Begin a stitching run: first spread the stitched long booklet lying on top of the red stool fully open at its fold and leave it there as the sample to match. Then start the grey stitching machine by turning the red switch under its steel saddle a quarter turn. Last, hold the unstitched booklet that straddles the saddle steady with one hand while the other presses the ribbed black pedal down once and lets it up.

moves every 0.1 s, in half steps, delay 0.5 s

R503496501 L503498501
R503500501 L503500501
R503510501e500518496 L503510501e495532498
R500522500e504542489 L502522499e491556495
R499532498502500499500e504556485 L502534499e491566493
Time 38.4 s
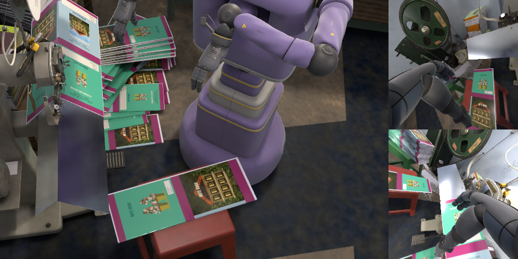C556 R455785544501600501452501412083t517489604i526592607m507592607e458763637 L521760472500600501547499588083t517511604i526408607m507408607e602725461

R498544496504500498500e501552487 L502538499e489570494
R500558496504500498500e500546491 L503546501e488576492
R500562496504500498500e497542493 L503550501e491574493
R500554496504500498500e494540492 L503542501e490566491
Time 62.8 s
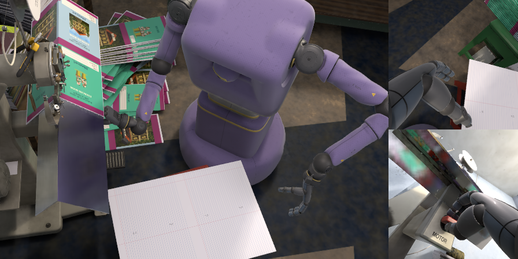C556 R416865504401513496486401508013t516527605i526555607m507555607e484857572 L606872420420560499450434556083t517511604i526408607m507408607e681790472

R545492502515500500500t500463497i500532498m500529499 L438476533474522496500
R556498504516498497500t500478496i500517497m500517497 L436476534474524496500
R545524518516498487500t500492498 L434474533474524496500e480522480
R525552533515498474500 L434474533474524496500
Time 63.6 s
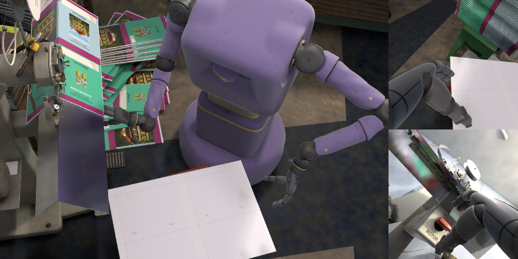C556 R427866505401516498485401492083t517490604i526591607m507591607e488858578 L589866428422563502463452579083t517511604i526408607m507408607e679794470

R515564546513500466500 L434474533474524496500e458532473
R515562546513500466500 L434472533474524496500e455528472
R518560547513498464500 L432472534474524496500
R518560547513498464500 L433474536474524496500
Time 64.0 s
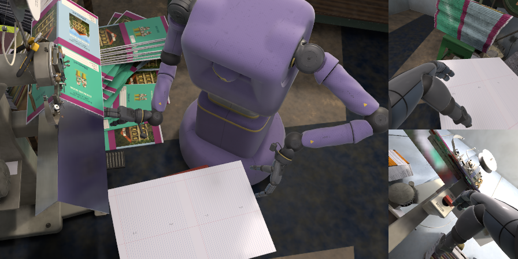C556 R431882514408539500462409482083t517489604i526592606m507592606e494858587 L574861435424565503478469593083t517511604i526408607m507408607e674800465

R515560546513498466500 L432474534472526497500
R515558544512498467500 L432474534472526497500e441524475
R515558544512498467500 L432472534474524496500e436520473
R515556544513498466500 L430472535475524498500e435518476
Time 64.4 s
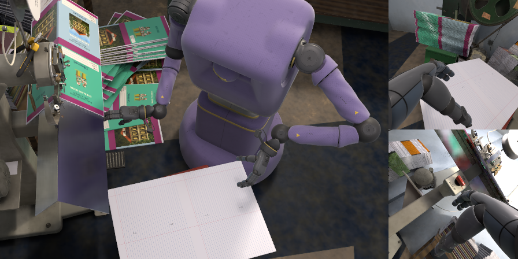C556 R435897524421561504440425472083t517489604i526592606m507592606e499858596 L559855442427568503495489599083t517511604i526408607m507408607e665807460

R514554542513500466500 L430474535475524498500e434514479
R513554540513500466500 L432472534472524497500e431510482
R514554537513498466500 L432474534472524497500e431506482
R513552536513498466500 L432472534475524498500e429500483
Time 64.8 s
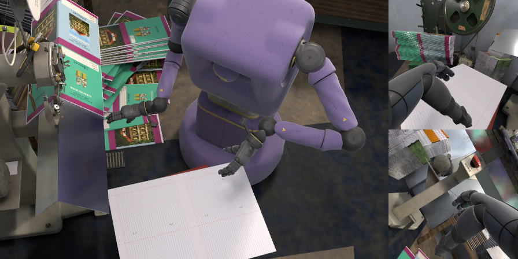C556 R439911534440579510423446465083t517489604i526592606m507592606e502856603 L544850449429571503514509599083t517511604i526408607m507408607e654814455

R510550533512498467500 L432472534474524496500e427496484
R510550528511498465500 L430472535472524497500e426490486
R509550525513500464500 L430474535473524499500e428486490
R507548521513500464500 L432472534475524498500e429482492
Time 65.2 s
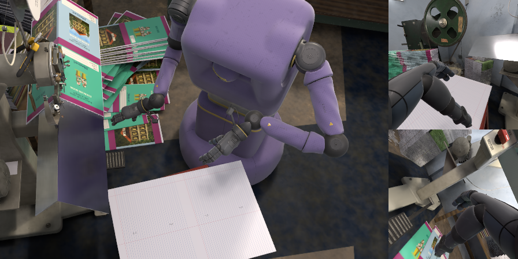C556 R443924543462591519413472460083t517489604i526592606m507592606e501854608 L528844457432573501532528591083t517511604i526408607m507408607e639817450

R506546519511498465500 L432472534474524496500e430478494
R506544515511498465500 L432472534474524496500e429474496
R503544512512498467500 L432472534475524498500e429470498
R503544507512498467500 L431474532475524498500e431466502
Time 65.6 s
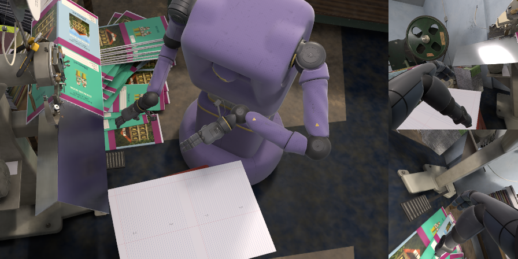C556 R446936550486595528410499457083t517489604i526592606m507592606e496853609 L512838464433575499548544576083t517511604i526408607m507408607e623816447

R502534506509500470500 L431474532475524498500e433462505
R501526502507500475500 L432472534475524498500
R501516502504500485500 L432472534475524498500
R500504500502500495500 L431472532473524499500e435456517
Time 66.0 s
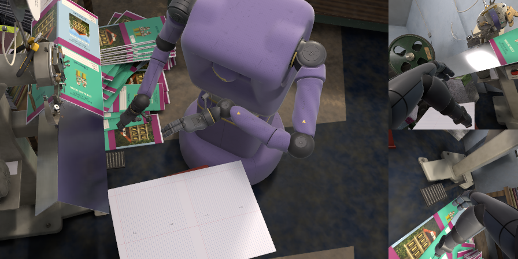C556 R447947555511592537414527458083t517489604i526592606m507592606e488853605 L497833471435576496562555556083t517511604i526408607m507408607e607811445

R503500501501500497500 L431472532473524499500e436450519
R502498499 L431472532475524498500
L433472531475524498500
L433470531473526499500e445472535
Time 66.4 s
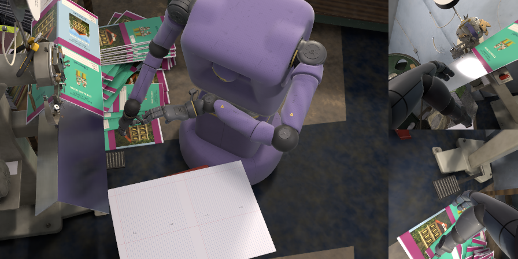C556 R448954556529585543421547460083t517489604i526592606m507592606e481854595 L481827479436576494571562532083t517511604i526408607m507408607e592803446

L433472531473526499500e447486538
L435472531476524500500e447486543
L442476527480520500500e453482542
L455478522483516501500e461484536
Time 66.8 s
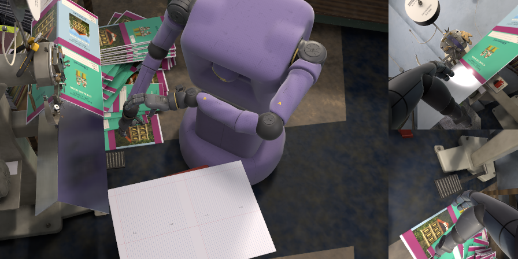C556 R448955556531585544422549460083t517489604i526592606m507592606e480854593 L465822486436576490576565506083t517511604i526408607m507408607e577793451

L473486514489510500500e475492524
L490492507494504501500e489500514
L499494503
L501496502
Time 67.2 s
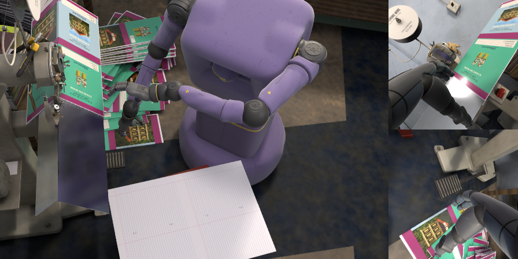C556 R448955556531585544422549460083t517489604i526592606m507592606e480854593 L450817493435575488576562479083t517511604i526408607m507408607e565788459

hold
hold
hold
hold
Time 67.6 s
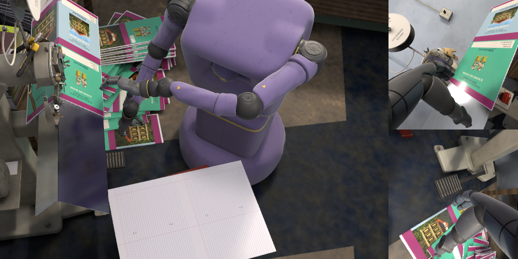C556 R448955556531585544422549460083t517489604i526592606m507592606e480854593 L444815495434574486574560470083t517511604i526408607m507408607e560785465

R502496499 L506498499
hold
hold
hold
